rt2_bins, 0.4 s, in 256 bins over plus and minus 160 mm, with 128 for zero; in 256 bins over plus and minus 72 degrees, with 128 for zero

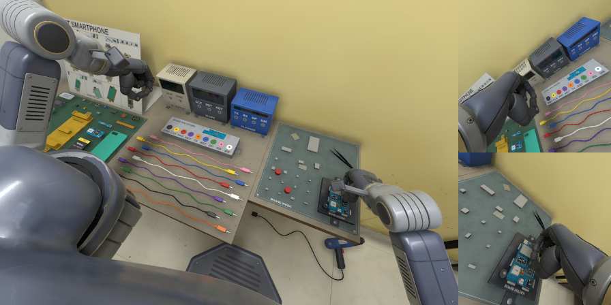R 432 -215 35, 6 0 -100, 100 -1 6, 0, tips 18 37 107, 20 51 108, 6 43 74, -10 40 66, -21 39 59. L 390 393 236, 0 0 -100, -100 0 0, 0, tips 16 -42 104, 19 -51 106, 6 -44 63, -10 -43 57, -22 -41 51. Base. Camera 98 28 567, 52 21 -83, 37 -93 0

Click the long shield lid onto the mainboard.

0 129 128 118 128 128 128 255 128 130 127 128 127 127 128 128 128 128 128 128 128 128 128 128 128 128 128 128 128 255 125 142 136 125 115 136 128 127 126 128 127 127 128 127 127 128 128 128
